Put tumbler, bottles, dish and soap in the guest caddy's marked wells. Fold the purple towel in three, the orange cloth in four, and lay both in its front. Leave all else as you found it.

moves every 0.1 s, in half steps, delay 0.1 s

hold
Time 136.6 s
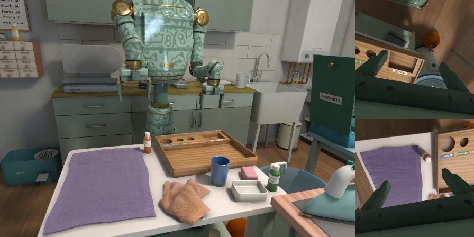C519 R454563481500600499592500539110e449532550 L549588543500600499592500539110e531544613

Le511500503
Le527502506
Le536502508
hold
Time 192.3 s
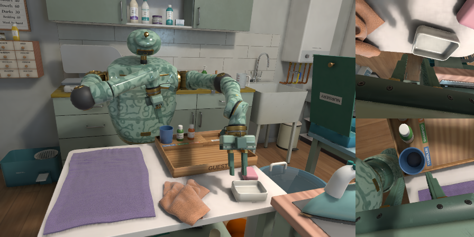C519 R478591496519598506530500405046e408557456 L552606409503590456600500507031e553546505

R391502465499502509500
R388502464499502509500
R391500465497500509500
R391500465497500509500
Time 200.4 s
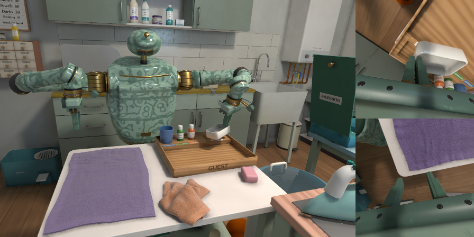C519 R396592469500600500527500404049e330552494 L561598508490595529423511437004e589544561

L503496549507534515500
L505498549507532515500
L504518547507530515500
L504542539506526513500
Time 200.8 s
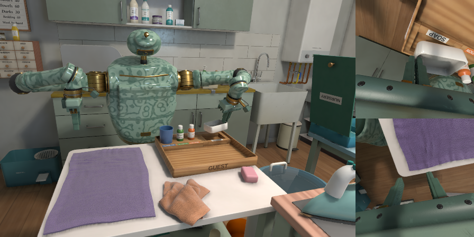C519 R396592469500600500527500404049e330552494 L562597519488592537409505458004e590546568

L501550525505516509500
L501544510501506504500
L499524503
hold
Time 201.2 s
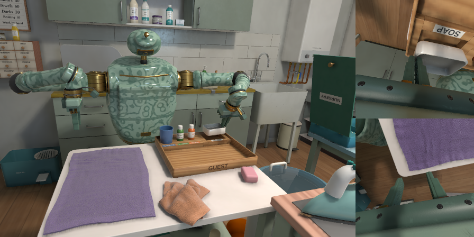C519 R396592469500600500527500404049e330552494 L563607524488590541404500470004e590551571

hold
L500500500
L499502496
L496504493
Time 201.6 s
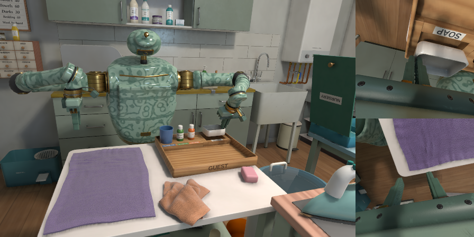C519 R396592469500600500527500404049e330552494 L562608524487590541404500470004e590551571

L495506491498498501500
L496508493
L497510497
L498510501
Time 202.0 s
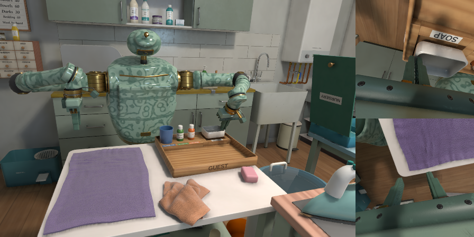C519 R396592469500600500527500404049e330552494 L562609523487590541405500470004e590551569

L499508503
L497504503
L497504503
L499508503
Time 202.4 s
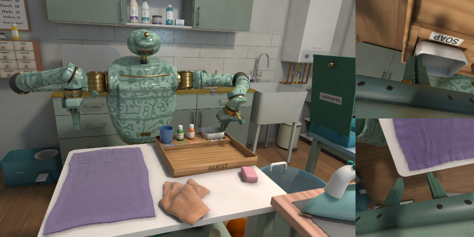C519 R396592469500600500527500404049e330552494 L561611523487590541405500470004e590552569

L499510503
L498498501
L499496503
hold
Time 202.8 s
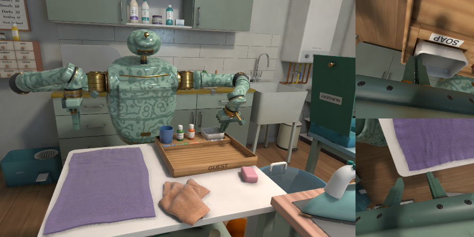C519 R396592469500600500527500404049e330552494 L561612523487590541405500470004e590552569

L499498503
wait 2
L499500503
L499502503
hold
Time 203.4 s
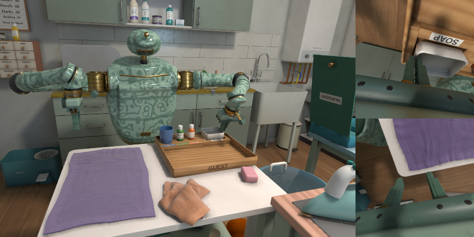C519 R396592469500600500527500404049e330552494 L561612523487591540405500470004e590552569

hold
hold
L499502503
L499504503
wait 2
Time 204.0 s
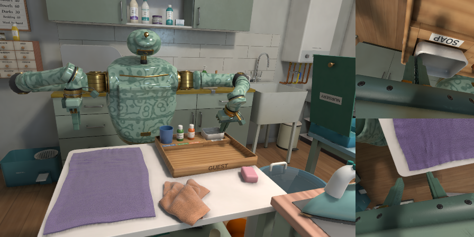C519 R396592469500600500527500404049e330552494 L561612523487590541405499470004e590552569

hold
L497500503
L496496501
L496496499
L496500499
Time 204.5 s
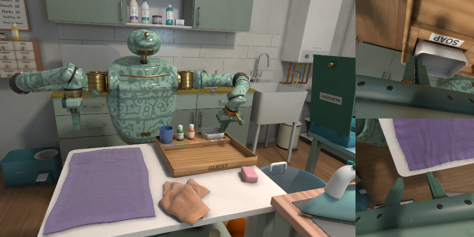C519 R396592469500600500527500404049e330552494 L561612523487590541405500470004e590552569

L496506501
L500498500500500500500
L498496501
hold
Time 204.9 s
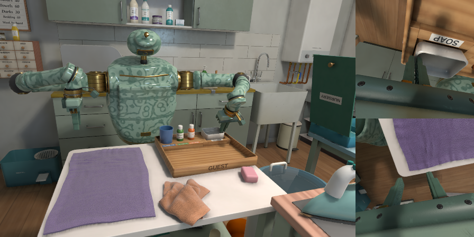C519 R396592469500600500527500404049e330552494 L561612523487590541405500470004e590552568

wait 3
L496498501501500502500
L496500501
L496502501
hold
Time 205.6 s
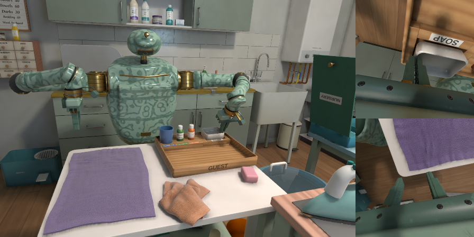C519 R396592469500600500527500404049e330552494 L561612523487590541405500470004e590552568

hold
hold
L496502499
L496504499
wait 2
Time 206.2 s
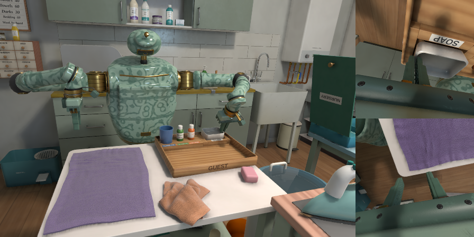C519 R396592469500600500527500404049e330552494 L561612523487590542405500470004e590552568

hold
L496500499
L495496497
hold
L495500497
L495506497
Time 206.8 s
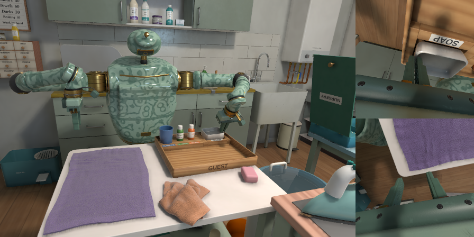C519 R396592469500600500527500404049e330552494 L561612523487590542405500470004e590552568

L495510497
L496512499
L496494501
hold
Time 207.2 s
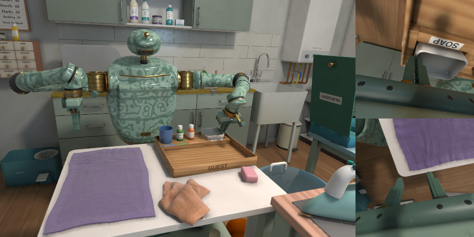C519 R396592469500600500527500404049e330552494 L561613522487590541405500470004e590553567

hold
hold
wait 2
L496500501
L496502501
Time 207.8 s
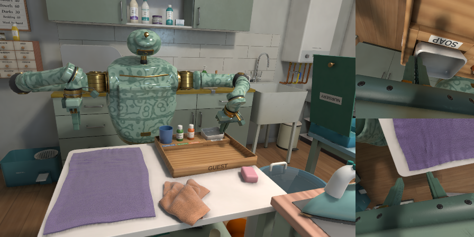C519 R396592469500600500527500404049e330552494 L561612522487590541405500470004e590553568

hold
hold
hold
L496502501
L496504501
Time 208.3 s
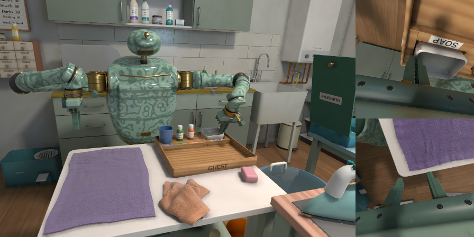C519 R396592469500600500527500404049e330552494 L561613522487590541405500470004e590553568

hold
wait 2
L496496501
L496492501
hold
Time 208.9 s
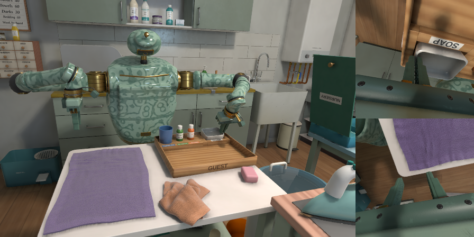C519 R396592469500600500527500404049e330552494 L561613522487590541405500470004e590553568

L498500501
L498508501
L498510501
L496510501
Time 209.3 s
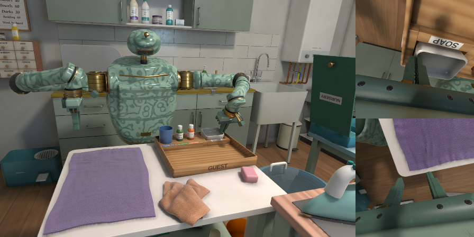C519 R396592469500600500527500404049e330552494 L561613522487590541405500470004e590553568

L498496501
hold
hold
L499498503
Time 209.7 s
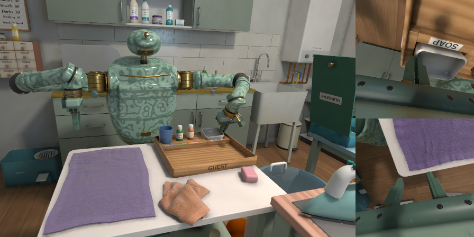C519 R396592469500600500527500404049e330552494 L561613522487590541405500470004e590553568

hold
hold
L497500503
L497502503
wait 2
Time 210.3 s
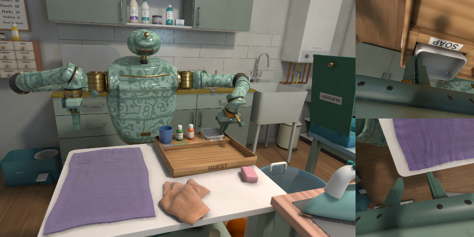C519 R396592469500600500527500404049e330552494 L561614522487590541405500470004e590553568

hold
L498502501
hold
L498502501
hold
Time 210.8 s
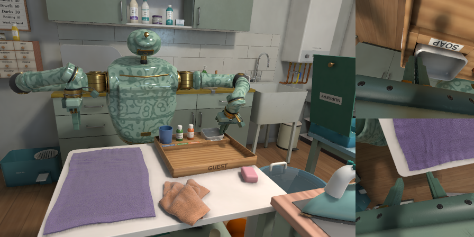C519 R396592469500600500527500404049e330552494 L561614522487590541405500470004e590553567

hold
L498498501
L496494499
L495494497
L495498497
L497506499
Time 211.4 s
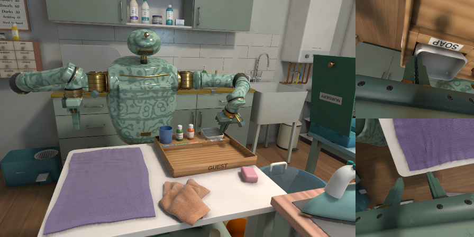C519 R396592469500600500527500404049e330552494 L561614522487590541405500470004e590553567

L497510499
L497512499
L498496501
hold
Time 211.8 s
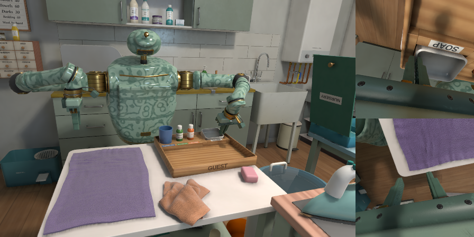C519 R396592469500600500527500404049e330552494 L561615522487590542405500470004e590553567

hold
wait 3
L496500499
L496502499
hold
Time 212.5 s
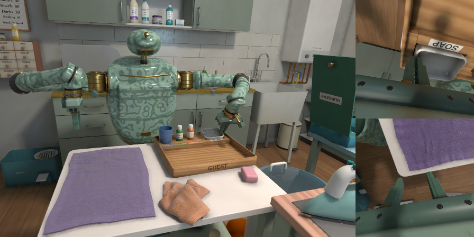C519 R396592469500600500527500404049e330552494 L561614522487590541405500470004e590553567

hold
hold
L496500499
L496502499
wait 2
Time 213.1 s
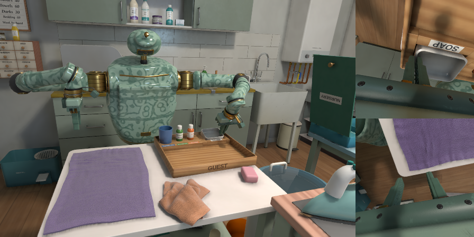C519 R396592469500600500527500404049e330552494 L561615522487590541405500470004e590553567

hold
L497500499
L497494497
L497496497
L497502497
L497506499
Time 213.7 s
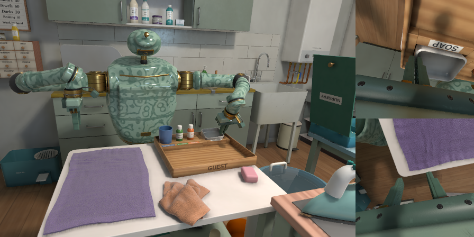C519 R396592469500600500527500404049e330552494 L561615521487590541405500470004e590553567

L496506499
L498498501
hold
hold
hold
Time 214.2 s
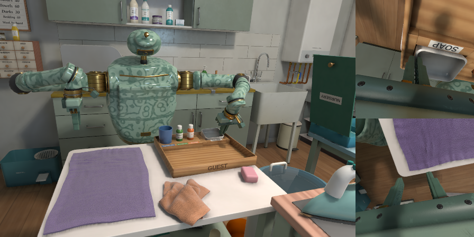C519 R396592469500600500527500404049e330552494 L561615521487590541405500470004e590554567

hold
hold
L497498499497500499500
L497494499493500498500
L498490501486500496500
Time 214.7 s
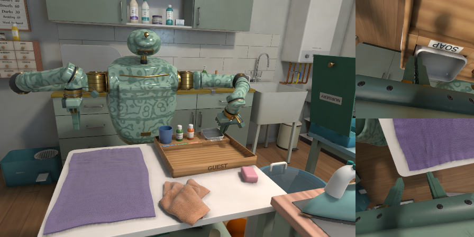C519 R396592469500600500527500404049e330552494 L561615521488591540405500470004e590554567

L498488501482500495500
L499488503479500494500
L499492503477500495500
L499500503480500496500
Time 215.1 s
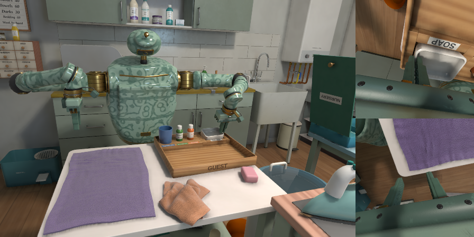C519 R396592469500600500527500404049e330552494 L561613522492596527405500470004e590554573

L499506503484500495500
L499510503486500496500
L499510504489500497500
L499508504489500499500
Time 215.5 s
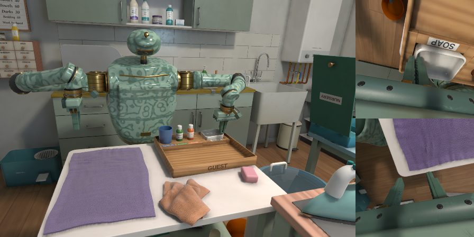C519 R396592469500600500527500404049e330552494 L560615522495599516405500470004e590555580

L501508502493500498500
L500510500
L498510501
L499508503
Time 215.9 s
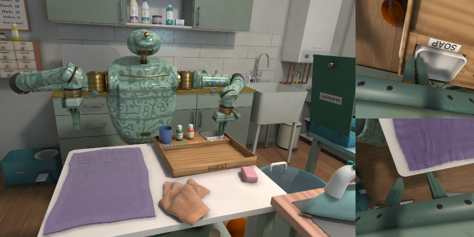C519 R396592469500600500527500404049e330552494 L560617522496599512405500470004e589555583

L500498500
hold
L500498500
hold
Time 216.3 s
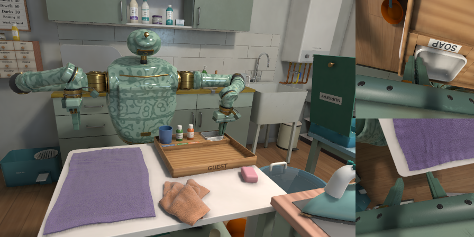C519 R396592469500600500527500404049e330552494 L560617522496599512405500469004e589556582

hold
hold
L499500503500500500510
L499500503500500500509
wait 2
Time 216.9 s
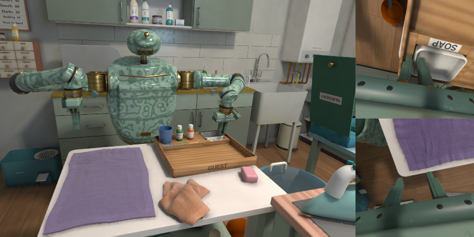C519 R396592469500600500527500404049e330552494 L560617522496599512405500469013e589556583

L500496500
L500482500
L499466498500500500504
L503452482498502501500
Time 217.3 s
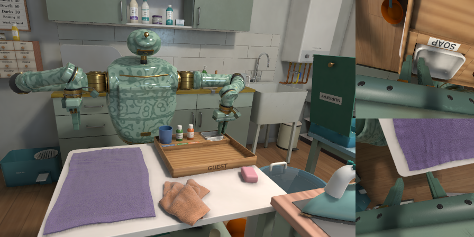C519 R396592469500600500527500404049e330552494 L560616522496599512405500469013e589555583

L504450461498504501508
L508468432497508499500
L512490410496510499509
L514502397496512499500
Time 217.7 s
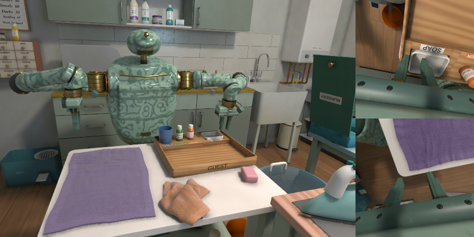C519 R396592469500600500527500404049e330552494 L562607512497599510404500474034e590553576

L514504397496512499508
L513504395494510500500e488494414
L514504397493510498509e484494417
L516504397493512498500
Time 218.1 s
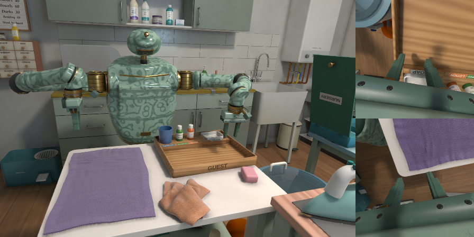C519 R396592469500600500527500404049e330552494 L564607493497600508402499480042e589552557

L515504395495512497509
L515502395493512498500
L514504397493512498508
L516504397493512498500
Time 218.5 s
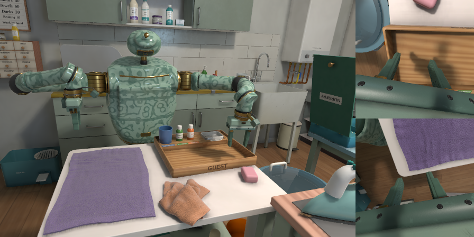C519 R396592469500600500527500404049e330553493 L567608470498600505401499489060e583553538

L515504395495510497508
L515504401495510497500
L513504408493510498503
L511504429495508497500
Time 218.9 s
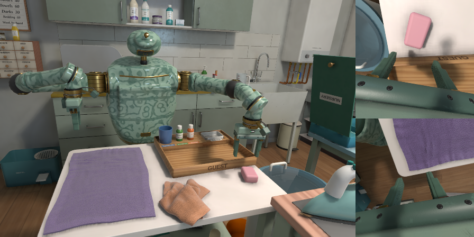C519 R396592469500600500527500404049e330553493 L571608446499600502400499498079e571555519

L509502449497506497500
L504500474497504497500
hold
hold
